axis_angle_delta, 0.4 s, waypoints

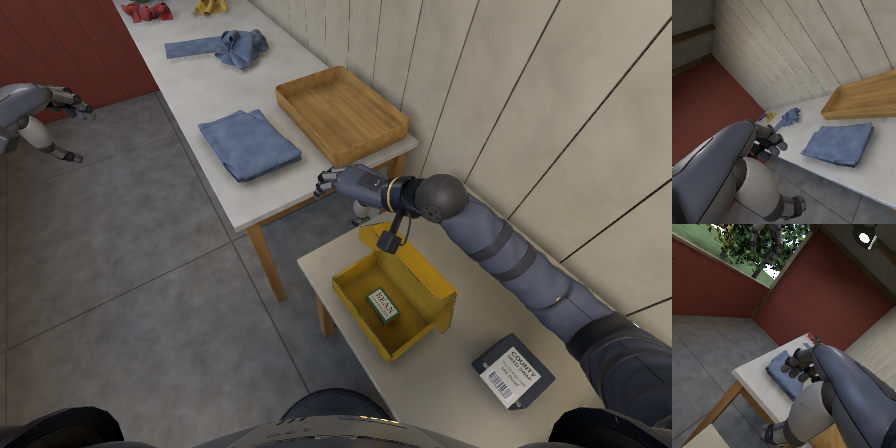R 492 1 347, 24 35 -91, 52 74 42, 71, tips 15 3 125, 21 89 125, 4 90 126, -12 90 122, -27 92 108. L 537 440 489, 42 -4 -91, -90 8 -42, 63, tips 15 -8 125, 21 -86 125, 4 -86 126, -12 -86 121, -28 -88 109. Base. Head 0 55. Camera 122 1 816, 57 0 -82, 0 -100 0

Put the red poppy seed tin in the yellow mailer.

right position: 0.0 -0.1 0.0; rotation: 0.53 0.26 -0.81 0.2; gripper: 7.1; thumb: 0.0 -0.1 0.0; index: 0.0 0.0 0.0; middle: 0.0 0.0 0.0; ring: 0.0 0.0 0.0
left position: 0.0 -0.1 0.0; rotation: 0.95 -0.32 0.05 0.1; gripper: 6.3; thumb: 0.0 0.0 0.0; index: 0.0 0.0 0.0; ring: 0.0 0.0 0.0; little: 0.0 0.0 0.0
base: 0.0 0.0 -1.2
